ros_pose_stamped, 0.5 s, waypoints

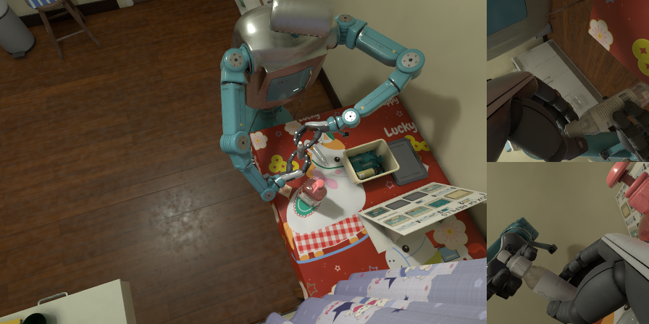R 449 -71 844, -76 62 20, 65 73 22, 25, tips 15 25 124, 21 65 126, 4 66 125. L 432 -75 905, 43 -81 -41, 90 37 22, 21, tips 15 -27 125, 21 -63 126, 4 -63 126. Base. Camera 834 -537 2061, -34 17 -93, 39 92 3
right_pose: {position: {x: 0.4494, y: -0.0707, z: 0.8442}, orientation: {x: -0.146, y: -0.616, z: -0.341, w: 0.695}}
right_gripper: {position: 0.0251}
right_thumb: {thumb_x: 0.0154, thumb_y: 0.0253, thumb_z: 0.1244}
right_index: {index_x: 0.0212, index_y: 0.0650, index_z: 0.1256}
right_middle: {middle_x: 0.0040, middle_y: 0.0658, middle_z: 0.1254}
left_pose: {position: {x: 0.4320, y: -0.0749, z: 0.9047}, orientation: {x: 0.515, y: 0.662, z: -0.223, w: 0.497}}
left_gripper: {position: 0.0210}
left_thumb: {thumb_x: 0.0154, thumb_y: -0.0271, thumb_z: 0.1247}
left_index: {index_x: 0.0209, index_y: -0.0635, index_z: 0.1256}
left_middle: {middle_x: 0.0044, middle_y: -0.0627, middle_z: 0.1257}
base: {forward: 0.0000, left: 0.0000, turn_left: 0.000}

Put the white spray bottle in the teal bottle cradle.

right_pose: {position: {x: 0.4492, y: -0.0706, z: 0.8444}, orientation: {x: -0.145, y: -0.616, z: -0.341, w: 0.695}}
right_gripper: {position: 0.0100}
right_thumb: {thumb_x: 0.0165, thumb_y: 0.0451, thumb_z: 0.1184}
right_index: {index_x: 0.0202, index_y: 0.0501, index_z: 0.1209}
right_middle: {middle_x: 0.0037, middle_y: 0.0612, middle_z: 0.1237}
left_pose: {position: {x: 0.4325, y: -0.0741, z: 0.9047}, orientation: {x: 0.515, y: 0.662, z: -0.223, w: 0.497}}
left_gripper: {position: 0.0038}
left_thumb: {thumb_x: 0.0162, thumb_y: -0.0423, thumb_z: 0.1204}
left_index: {index_x: 0.0209, index_y: -0.0525, index_z: 0.1226}
left_middle: {middle_x: 0.0044, middle_y: -0.0587, middle_z: 0.1237}
base: {forward: -0.0001, left: -0.0001, turn_left: 0.000}
